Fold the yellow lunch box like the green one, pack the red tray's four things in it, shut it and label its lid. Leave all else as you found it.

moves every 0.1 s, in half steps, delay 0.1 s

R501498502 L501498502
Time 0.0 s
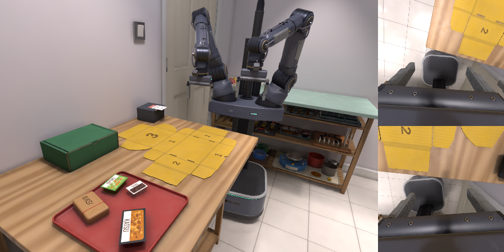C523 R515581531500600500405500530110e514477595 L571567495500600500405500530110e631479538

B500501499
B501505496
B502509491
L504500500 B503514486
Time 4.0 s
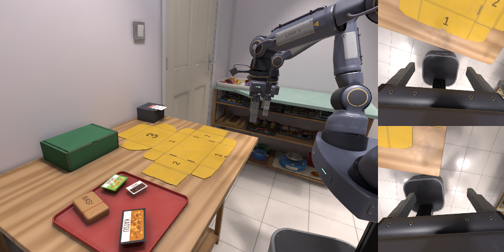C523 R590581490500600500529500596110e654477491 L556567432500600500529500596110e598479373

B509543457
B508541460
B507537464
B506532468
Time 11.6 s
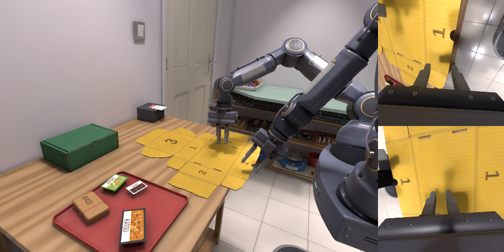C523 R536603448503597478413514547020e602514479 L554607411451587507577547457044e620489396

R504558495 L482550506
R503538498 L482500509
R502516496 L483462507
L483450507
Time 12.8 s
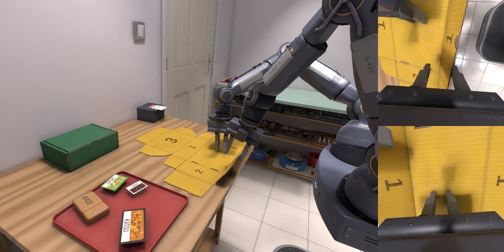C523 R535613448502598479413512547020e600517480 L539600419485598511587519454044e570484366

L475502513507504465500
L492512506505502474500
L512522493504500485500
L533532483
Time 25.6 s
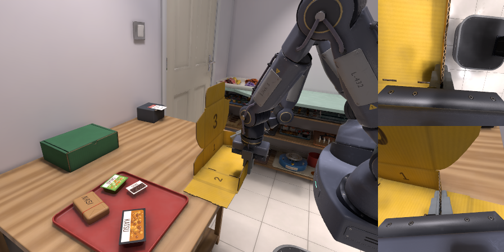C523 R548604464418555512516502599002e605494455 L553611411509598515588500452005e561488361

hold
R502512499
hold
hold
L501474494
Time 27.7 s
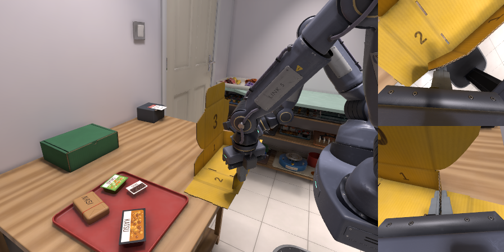C523 R548604464418556512516502599002e605494455 L540604391513597522592480534000e564484343

L470498544500462490500
L479500553500462490500
L491498559499464488500
L504498556499464488500
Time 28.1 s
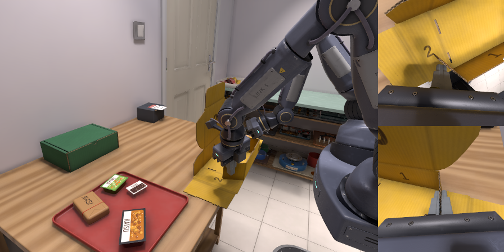C523 R548604464418556512516502599002e605494455 L535604401515596526577473558000e561487351

L516498553499464488500
L526500545499462488500
L535498541499462488500
L551498532499468488500
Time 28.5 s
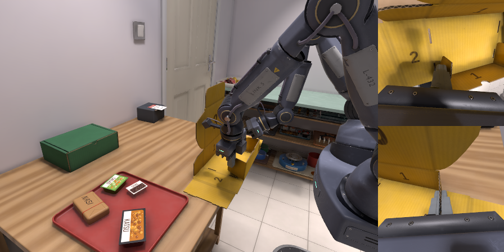C523 R548604464418556512516502599002e605494455 L540604411515595528556468577000e562487357

L565500521501478492500
L558500512501486494500
L531498505
hold
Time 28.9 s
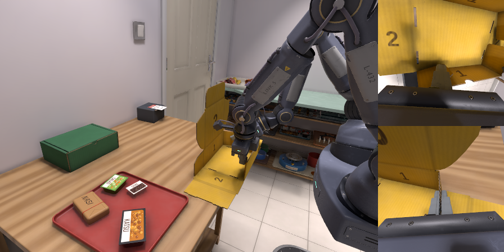C523 R548604464418556512515502599002e605494455 L550604414516594530545466583000e566485359

hold
hold
L466476488503500498500e499498481
L431452474509500496500e494496458
L414450457516500491500
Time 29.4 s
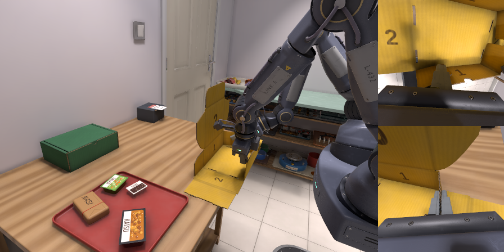C523 R548604464418555512515502599002e605494455 L545601413517593532544464582000e565484355

L415462449522500489500
L414484447523500488500
L412500448525500487500
L416518453525500487500
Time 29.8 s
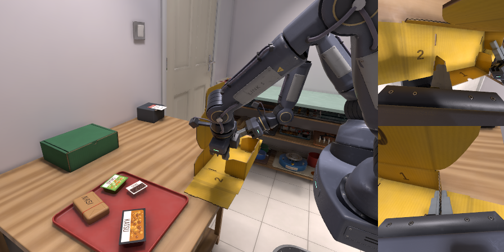C523 R548604464418556512515502599002e605494455 L527595402525586545541448575000e556490343

L414528457523500488500
L411534477520500490500
L415532506518498491500
L435528540512498493500
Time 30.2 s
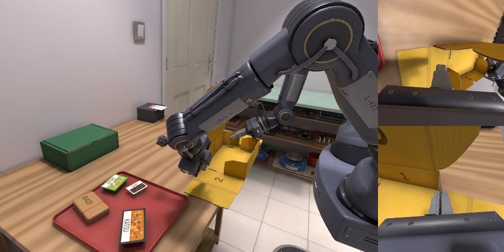C523 R548604464418556512515502599002e605494455 L508601396532575558536434566000e541506340

L464524562508500497500
L513514558509500508500
L551506532510500520500
L559498506509498528500
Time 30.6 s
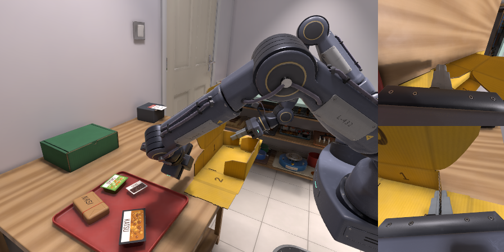C523 R548604464418556512515502599002e605494455 L504605406531570564536429560000e539510342

L550494493508498534500
L551494495502496536500
L560494503493494535500
L565492521485492531500
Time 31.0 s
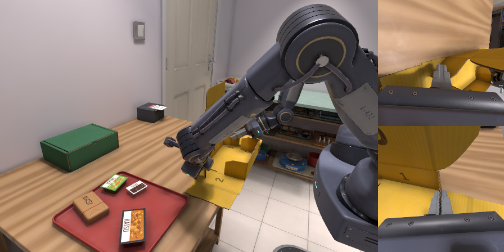C523 R548604464418556511514502599002e605494456 L516605406509575566553441560000e547499334

L564492540479490525500
L551494559475488523500
L533498572472488523500
L507500580474488522500e558470646
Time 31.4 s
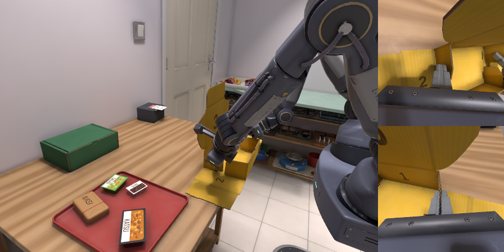C523 R548604464418556511515502599002e605494456 L526604415492583554556459572000e557489349

L485498578477488522500e567484647
L482496550486492515500e547494597
L493496520495496506500e522498541
Le502502506
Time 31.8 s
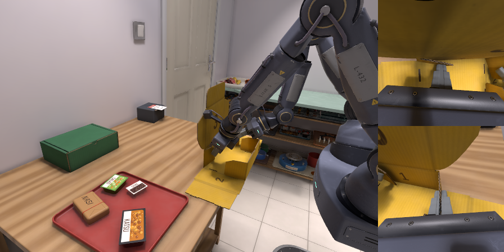C523 R548604464418555511515503599002e605494455 L525603427478588542555476580000e566487369

hold
hold
hold
L515470474504498505500
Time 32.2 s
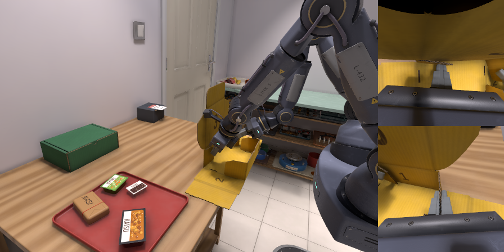C523 R548604464418556511515502599002e605494455 L524604427478588542555476580000e566487369

L528444447504498509540
L530440423508500511540
L522458419511502512540
L515474422512502509540
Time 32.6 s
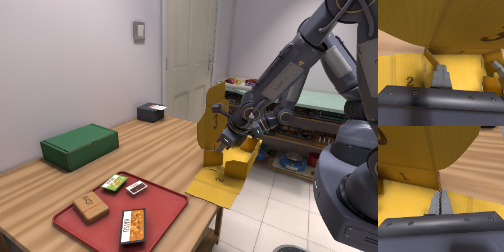C523 R548604464418555511515502599002e605494455 L529594416472585546556476579009e572480349

L510486433510500507537
L509492441510500507500
L508502444511498504500
L506514448511494502500e480528423
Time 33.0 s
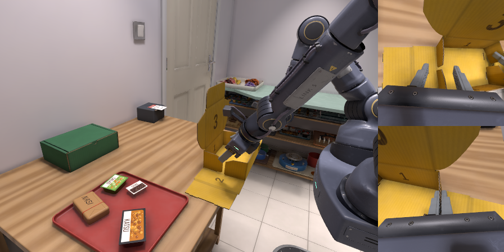C523 R548604464418556511515502599002e605494455 L531591402467579552558473577053e570482328

L507522455513492500500e476530438
L510528453516492501500e475536436
L510540440519488499500e471550424
L511548430523484498500e468570407
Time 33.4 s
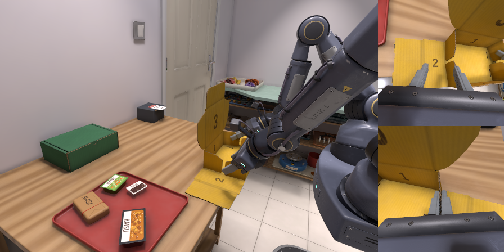C523 R548604464418556511515502599002e605494455 L533596391464573558554465577053e565490313

L511554424525484497500
L513556420526484498500
L512558422524482499500
L511562427523482498500
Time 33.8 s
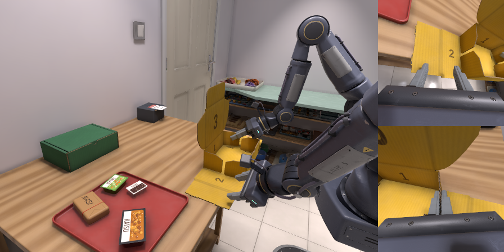C523 R548604464418556511515502599002e605494455 L535608376458562566544450575053e564510288

L504576452516488498500
L496582478507496500500
L481546501
L472492513500500500500
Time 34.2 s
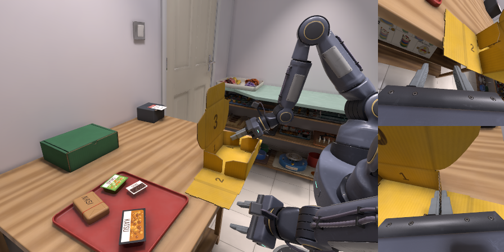C523 R548604464418556511515502599002e605494455 L535623367454556569538442572053e565531276

L480446517
L499422516
L513414525499500498500
L519414536498502497500
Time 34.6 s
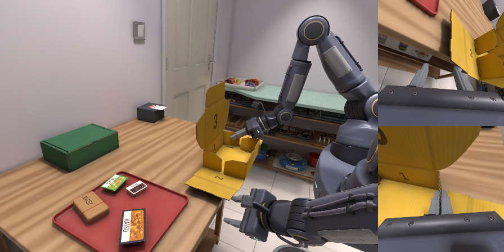C523 R548604464418555512516502599002e605494456 L532612370454556569538442572053e567516282

L524424549
R502512499 L525436561496504498500
L518448571484506499500e496420592
L507458574477506502500e497424604
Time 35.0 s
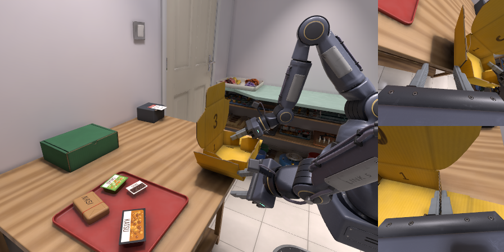C523 R548604464418556512516502599002e605494455 L536597381457559568538444573053e568497298

L499468576475506503500e494438606
L492478573476504505500e491456599
L488484568480502503500e491468589
L484484562483502500500e501472579
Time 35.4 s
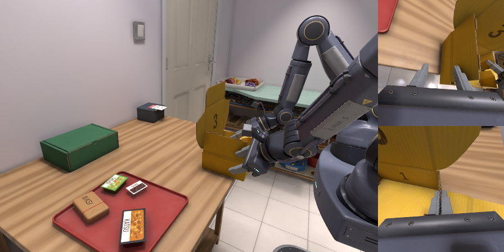C523 R548604464418556512516502599002e605494455 L535591396457569558543459581053e567487318

L481488559487502500500
L484502559490502497500
L487520557492502496500
L489530553490502497500
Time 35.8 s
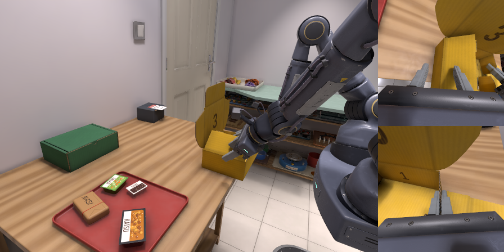C523 R548604464418556513517502599002e605494455 L532590408459575552544466583052e565484333

L489538543486502501497
L485546531476502505500
L485550516468500507488
L484550509463500507500
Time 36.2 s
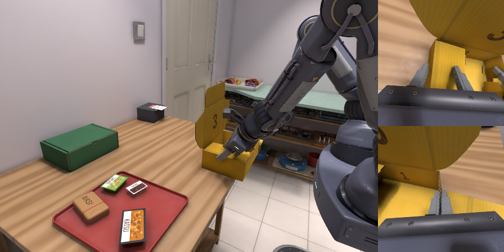C523 R548604464418556513516502599002e605494455 L529599416459581542546478586053e562486352

L488548501468500507492
L493550498476502505500
L498540494484500502497
L499520496493500500500
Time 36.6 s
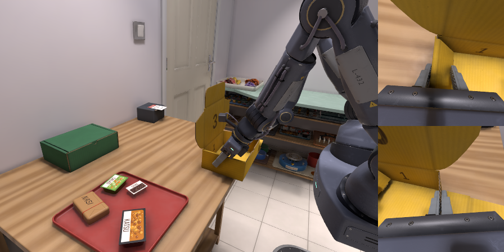C523 R548604464418556512516502599002e605494455 L526608416456586525547499588037e563489367

hold
hold
L500500497500500500489
hold
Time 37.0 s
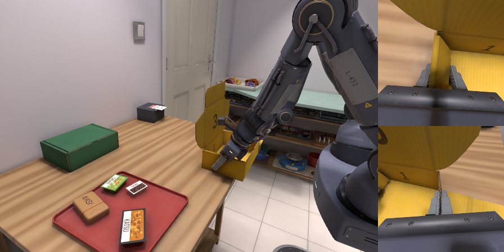C523 R548604464418556512516502599002e605494455 L526610416456587523547500589032e563489367

L504500502
hold
L503500500500500500490
L500500497500502500490
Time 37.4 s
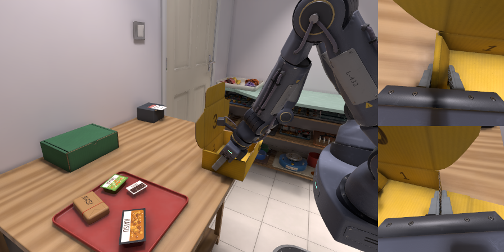C523 R548604464418556512516502599002e605494455 L526610415456587524547499588028e562489367

L500500493498504501490
L497500490498504501490
L495502486498502501490
L496502488497500502490
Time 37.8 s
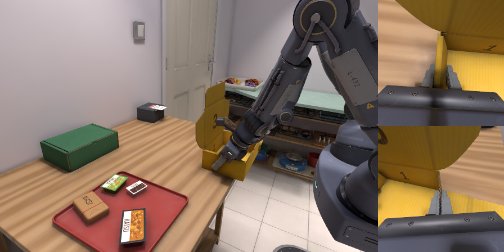C523 R548604464418556512516502599002e605494455 L526609414457586526549498587020e561489364

L496502491496500501490
L497502492496500501491
L498504494497500502492
L499504496497500502493
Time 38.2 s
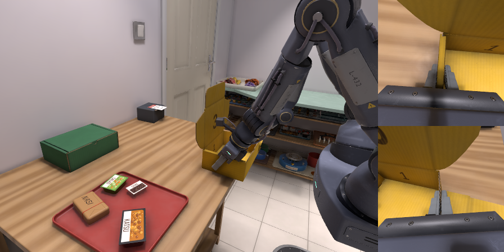C523 R548604464418556512516502599002e605494455 L525609413457587525549499587012e562489364

L500506497498500501494
L502514499498500501495
L502526499500500500497
L502534499
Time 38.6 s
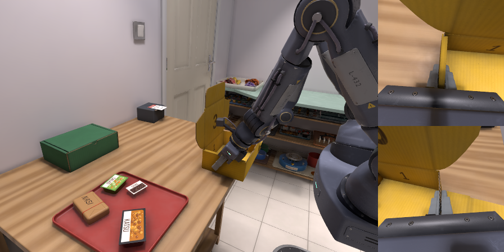C523 R548604464418556512516502599002e605494455 L525610413456586524548500588009e561489365

R502512499503498498512 L502536499499502498505
L500530500500502500506
L498524501501502504505
L498522501501502504500
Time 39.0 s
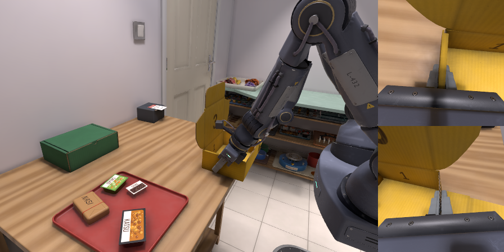C523 R548604464418556512515502599002e605494455 L525612413458588524548500588009e561490366

hold
hold
L498522501
hold
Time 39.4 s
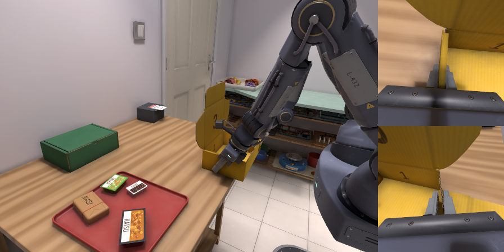C523 R548604464418557511515502599014e605494455 L525612413458588524548500588009e561490367

hold
R500508500504500502500
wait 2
R498508497504498502512
R501504494
R521478492504500502500
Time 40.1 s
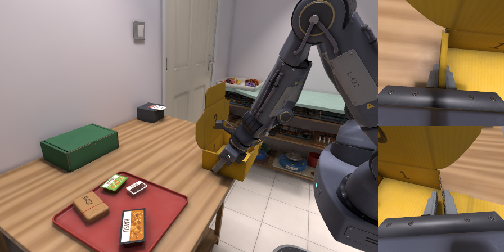C523 R548604463418557511515503599014e605493455 L525612413458588524549500587009e561490367

R542450494503502500486
R556444516490508490500
R556458538476512478500 L497522500502498506490
R542478546474512475500
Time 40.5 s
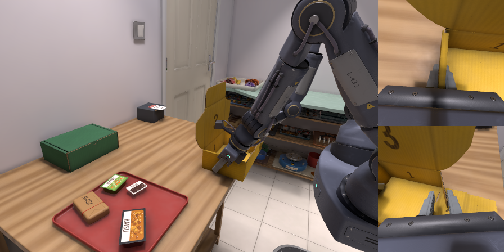C523 R557596465422562511519506598026e624482458 L525612413458588524549499587009e561490366

R524490542478510477500
R513496538479510478500e558496542
R507498537479508478500e557508557
R495508534481506481500e547528577 L497518500
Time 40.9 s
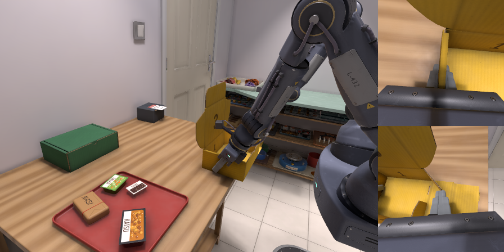C523 R562593473434575504528519594000e639481468 L525612413458588524549499587009e561490367

R483518535487502485500e534550594 L497516500
R476524528486500488500e524562597 L497512500
R465524521484500489500e505564584 L497510500
R448532496484498489500e464558556
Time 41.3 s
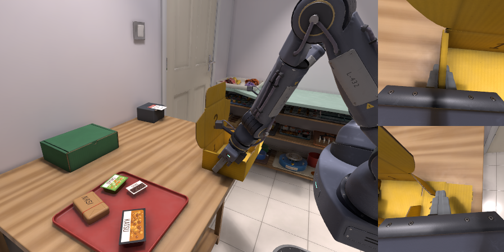C523 R559597480443582497532526591000e644492487 L525612413458588524549500587009e561490366

R445534469488498491500e439542525
R472526441494498492500e441506484
R503512426500500493500e448470444
R509502421504502495500e443450413
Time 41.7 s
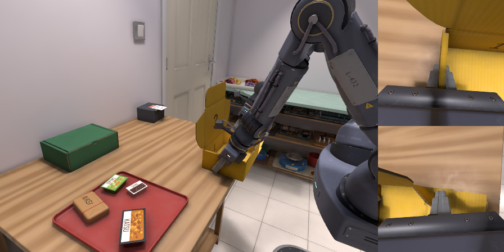C523 R551603473449585490533530589000e632495485 L525612413458588524549500587009e561490366

R500500423508504497500e436450393
R478498427509506496500e430462382
R457498432511506494500
R436498450511504494500
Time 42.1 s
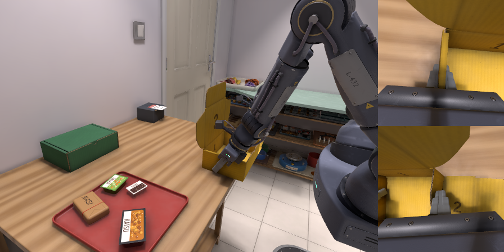C523 R549603458451587496537525590000e618487462 L525612413458588524549499587009e561490366

R427498469509504496500
R450500487
R480498493
hold
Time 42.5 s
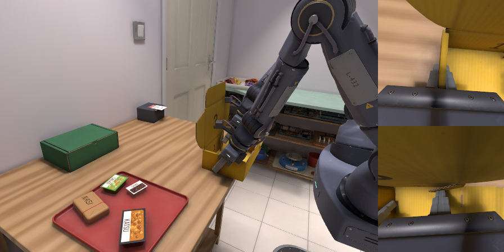C523 R537603452454589502540519590000e611489456 L525612413458588524548500588009e561490366

hold
hold
hold
R528466501501500502500
R558434504501498504540
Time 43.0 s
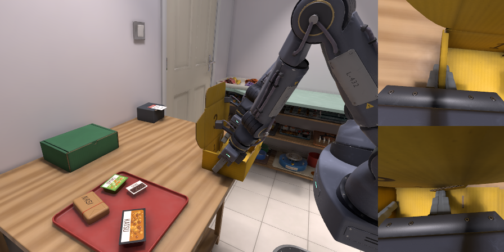C523 R538603452454589502540519590000e614487456 L525612413458588524548499587009e561490366

R581434515501496512540
R590458531500494517540
R591478539497496522540
R590494545495498524536
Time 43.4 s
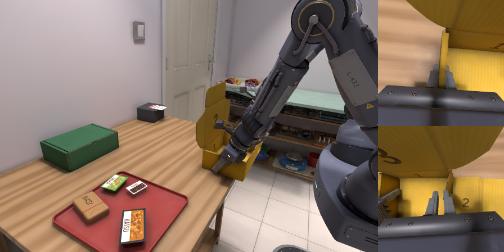C523 R554591457445584501535522591024e634478457 L525612413458588524549500587009e561490366

R586516546492504523500
R582536547488512521500
R577550547485516521500e461528541
R573552548484516519500e446544562
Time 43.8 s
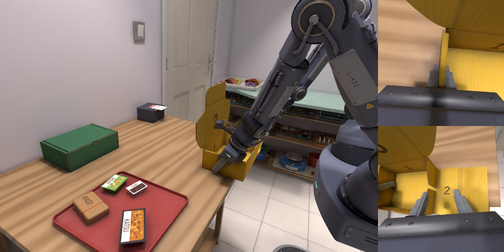C523 R572596467432573498535534587053e634480462 L525612413458588524549500587009e561490366

R574554547484516519500
R574554547485516521500
R573554545485516521500
R570558545486516518500
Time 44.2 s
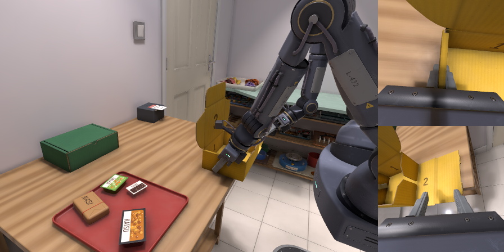C523 R588608477422563499538549578053e625496483 L525612413458588524549499587009e561490366

R549574533490512513500
R522584516494506509500
R488558494498502504500e467582532
R465518479
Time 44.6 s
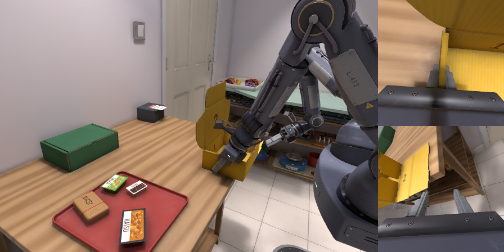C523 R596623483417556500539558572053e621519498 L525612413458588524549500587009e561490366

R461476477
R471452481
R483430483
R486420478
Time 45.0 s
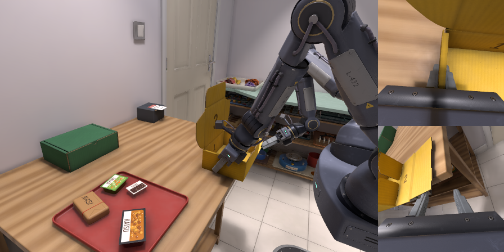C523 R589618478417556501539557572053e621508491 L525612413458588523548500588009e561490366

R482416469499498498500e544396428
R477422459498498497500
R469430451501496494500
R459440448504496492500
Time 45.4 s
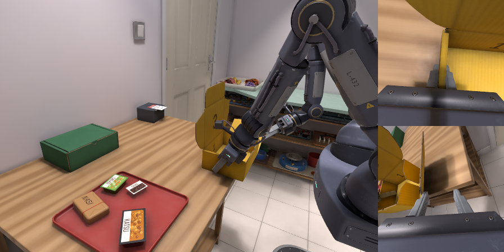C523 R585601472418557500540557572053e631487475 L525612413458588524548499588009e561490366

R447452452509496486500
R438462456515494479500
R431474461517494480500 L498508501502502506500
R431482467517496483500
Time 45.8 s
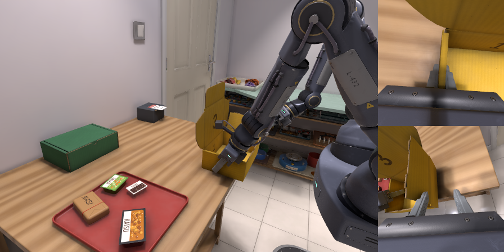C523 R574592462425567501543546578053e638477459 L525612413458588523548499588009e561490367

R433484477514498485500
R439484485509498488500
R442500486503498490500
R444518482500498493500
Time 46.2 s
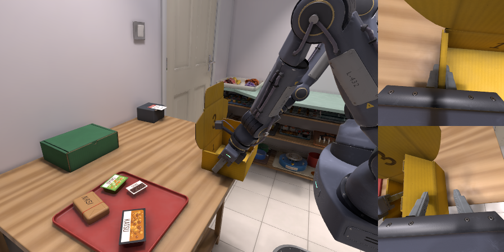C523 R561589458433574506545535582052e634476450 L525612412458588523547499588009e561490367

R450530482501498492500
R457534485507498490497
R465542493515498484500
R474548502523498481488
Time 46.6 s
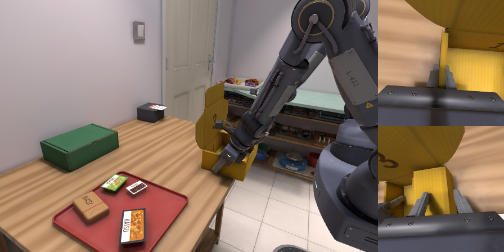C523 R551595454438578507546529584053e621480443 L525612413458588523547500588009e562490367

R482552509527498475500
R490550510527498475485
R496548505520498480500
R501548504512500486500
